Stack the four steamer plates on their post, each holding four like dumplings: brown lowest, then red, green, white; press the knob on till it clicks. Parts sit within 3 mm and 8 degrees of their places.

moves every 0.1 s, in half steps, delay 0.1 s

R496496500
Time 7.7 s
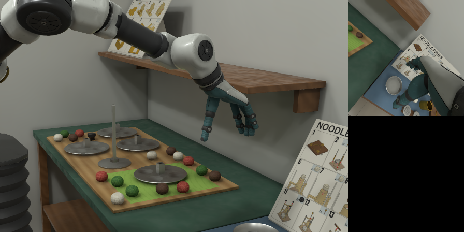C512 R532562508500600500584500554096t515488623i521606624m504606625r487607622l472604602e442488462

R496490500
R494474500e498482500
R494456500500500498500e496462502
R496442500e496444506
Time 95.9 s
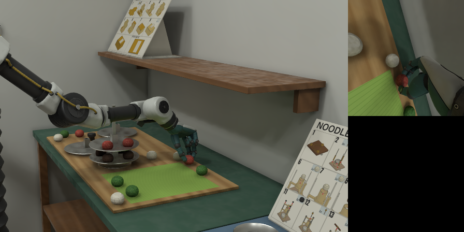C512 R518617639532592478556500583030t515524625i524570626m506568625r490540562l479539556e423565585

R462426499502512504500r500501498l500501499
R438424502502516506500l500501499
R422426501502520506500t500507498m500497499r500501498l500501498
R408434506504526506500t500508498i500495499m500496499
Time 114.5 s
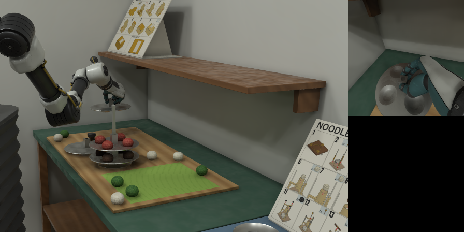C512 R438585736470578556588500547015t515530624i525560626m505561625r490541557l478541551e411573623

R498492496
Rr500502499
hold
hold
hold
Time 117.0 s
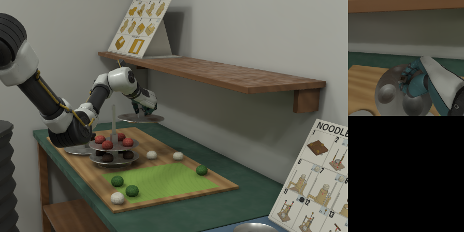C512 R475583666480577560595500532015t517530624i523560626m506560625r490543556l478541551e430573561

Rt502531487i497481492
hold
hold
hold
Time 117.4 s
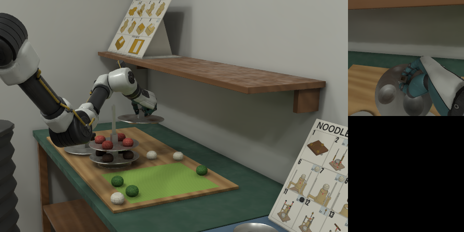C512 R475584669480578560595500532015t516530624i523560626m506560625r490543556l478541551e430573561

hold
hold
hold
hold
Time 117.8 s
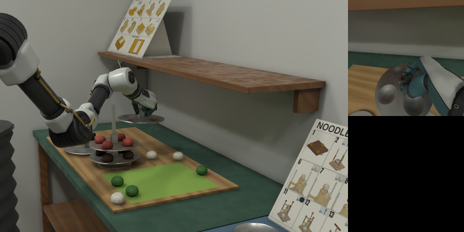C512 R475583668480578560595500532015t516530624i523560626m506560625r490543556l478541551e430573561

R487460493502498500500
R475422488502496498500
R467396482502494498500
R462394476502494498500
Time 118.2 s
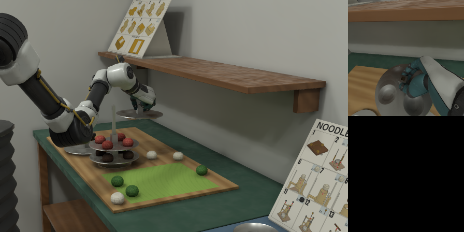C512 R473576667480577560594499533015t516530624i523560626m506560625r490543556l478541551e430573561

R459404459504492498500
R452426439504490498500t502531487
R446466417502488500500
R442496408502488500500
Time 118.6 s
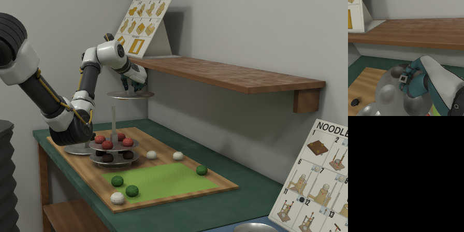C512 R465558659478576561592497538015t515530624i523560626m506560625r490543556l478541551e430573561

R444516414502490500500
R453518429502492500500
R471512458
hold
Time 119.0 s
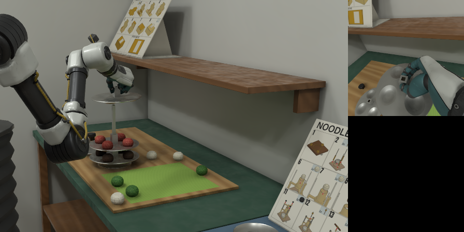C512 R454559643474575561590495544015t514531624i523560626m506561625r490543556l478541551e429581547

hold
hold
hold
hold
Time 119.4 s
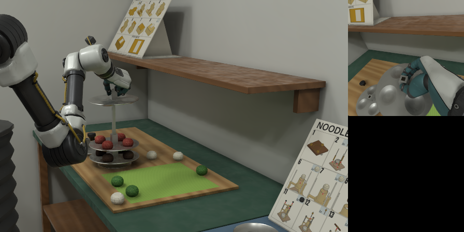C512 R453560641473575560589496545015t514531624i523560626m506561625r490543556l478541551e429582545

R496498498498502500500
R496500498496508502500
R496504498496510504500
R496508500
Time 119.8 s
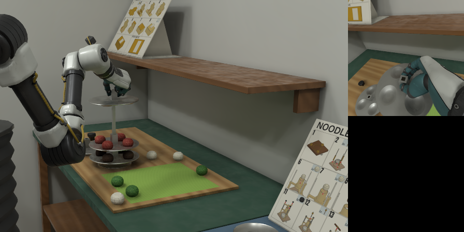C512 R452561641474576560591498542015t514531624i523560626m506561625r490543556l478541551e428582546

R496508498
R498508498
R498508498
R498510498
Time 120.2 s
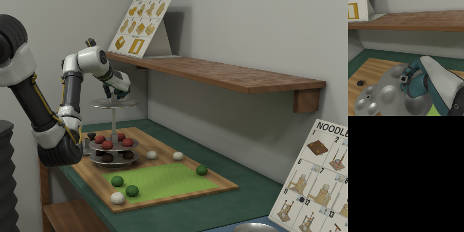C512 R452563641475576560591499540015t514531624i523560626m506561625r490543556l478541551e426583546

R496508498
hold
hold
R498496498
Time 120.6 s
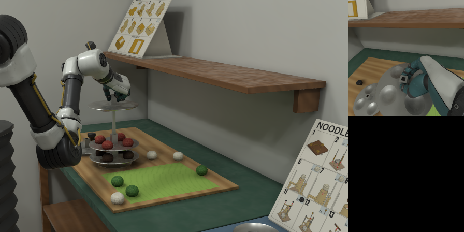C512 R452565641475576560591499540015t514531624i523560626m506561625r490543556l478541551e426584544

hold
R498498498
R498504498
R498512498
R496524498t505530488i498482493m500486494
R496534498
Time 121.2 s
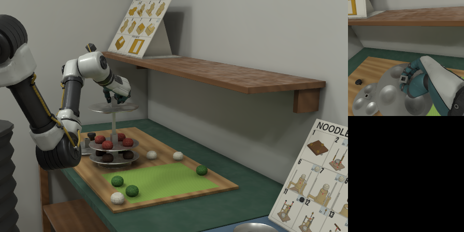C512 R452567641475576560591499540015t514531624i523560626m506561625r490543556l478541551e425584543

R498542498
R498546498
R498546498
R496544500
